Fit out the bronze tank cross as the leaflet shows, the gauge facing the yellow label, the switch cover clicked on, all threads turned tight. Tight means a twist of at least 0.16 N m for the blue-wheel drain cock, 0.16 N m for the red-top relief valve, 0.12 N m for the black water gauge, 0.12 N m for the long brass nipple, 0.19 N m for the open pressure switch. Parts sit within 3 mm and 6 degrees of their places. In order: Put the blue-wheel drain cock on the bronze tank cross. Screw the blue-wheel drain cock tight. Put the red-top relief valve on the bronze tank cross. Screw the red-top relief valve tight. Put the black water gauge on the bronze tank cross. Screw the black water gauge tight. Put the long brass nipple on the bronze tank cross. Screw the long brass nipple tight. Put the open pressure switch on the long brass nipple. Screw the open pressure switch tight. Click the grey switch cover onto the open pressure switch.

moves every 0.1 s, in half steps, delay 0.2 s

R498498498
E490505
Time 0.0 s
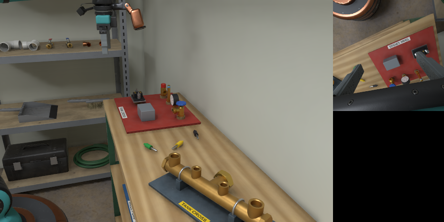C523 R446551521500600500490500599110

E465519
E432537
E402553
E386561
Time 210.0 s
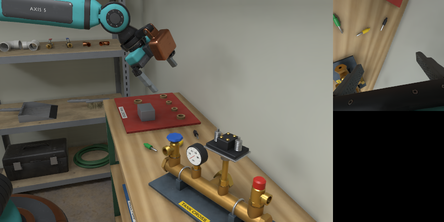C523 R500562471561579511542456579110

R436502637466432490500
R435512639464434489500
R436526637461440486500
R439554631461448487500
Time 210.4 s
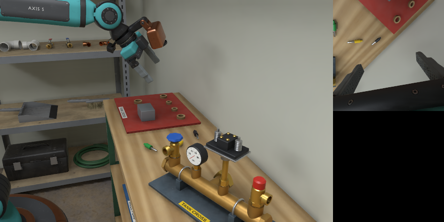C523 R491562490559579518512470595110

R444582619464456487500
R455610598471466491500
R464632576479474495500
R475636552486484497500
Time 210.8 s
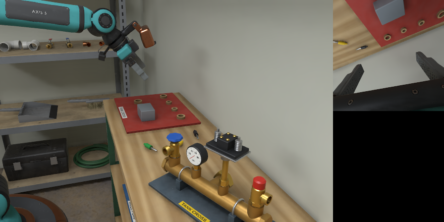C523 R481573512560578517480494598110

R482628533494490499500
R489604518498494499500
R494578509
R497548503
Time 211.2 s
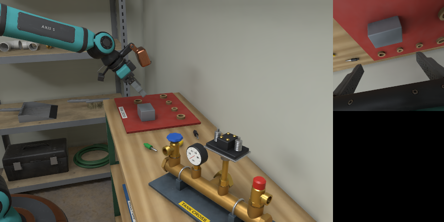C523 R478592519560578516473500596110

R496526499
hold
hold
hold
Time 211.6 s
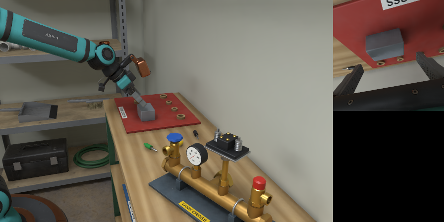C523 R478601520560578517472500596110

hold
hold
hold
R499498498
R499498496
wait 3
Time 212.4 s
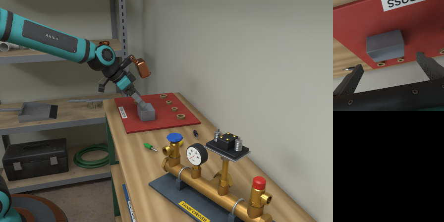C523 R478601520559579517472500596110

R501500498
R506512500
R514528502
R521544506
R525554507
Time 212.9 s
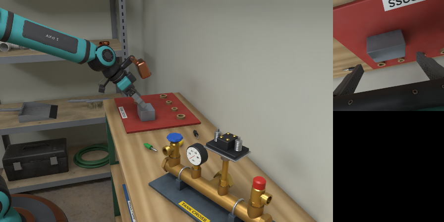C523 R478602519559579517472500596110

R525552507
R521544506
R515532504
R510522503
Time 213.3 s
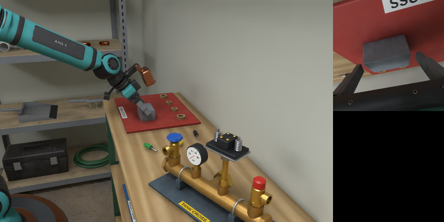C523 R482610521559579517472500596110

hold
hold
hold
hold
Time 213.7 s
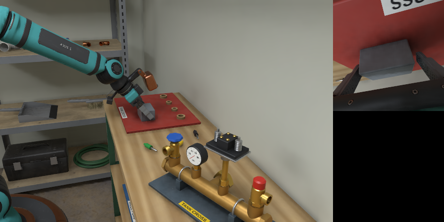C523 R484614521559579517472500596110

R499498498501500498460
hold
hold
hold
R498492499
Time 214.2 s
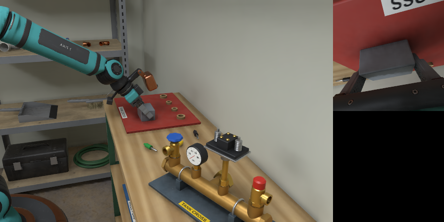C523 R484615521560578517472500596084

R498480499
R498456499
R499426498
R500394494
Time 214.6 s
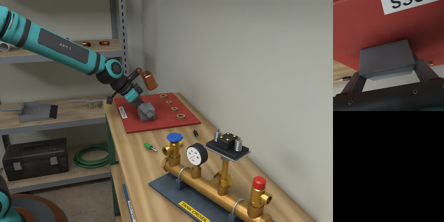C523 R484613521560578517472500596084

R503366488500498500500
R504348480
R506340471
R511340457500498500500
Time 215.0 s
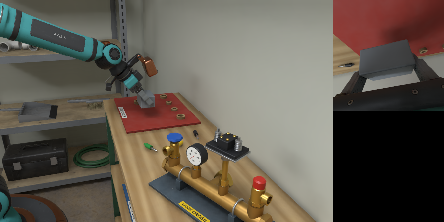C523 R485597520560578518472500596084

R513346441500496500500
R520362420500494500500
R527380398500494500500
R533408376499492502500
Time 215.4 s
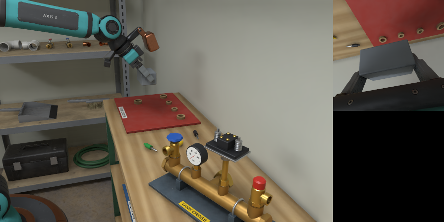C523 R487569512559578519470500595084

R537438361497490501500
R541466349497488501500
R543484345498486499500
R544494341498486499500
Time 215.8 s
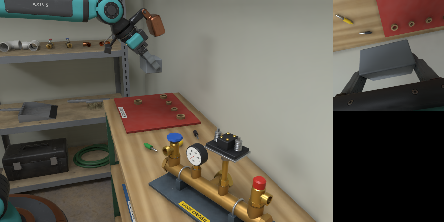C523 R493557491557579522464500593084

R543498341498486499500
R542500342498486499500
R542500341500486500500
R543500343499484502500
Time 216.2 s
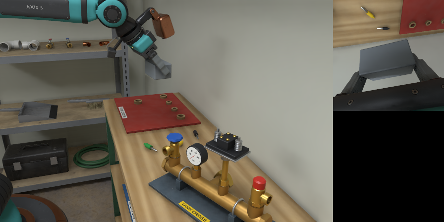C523 R499557469555579526457500590084

R542500342499484502500
R544500342497484501500
R543500340498484499500
R542500341498484499500
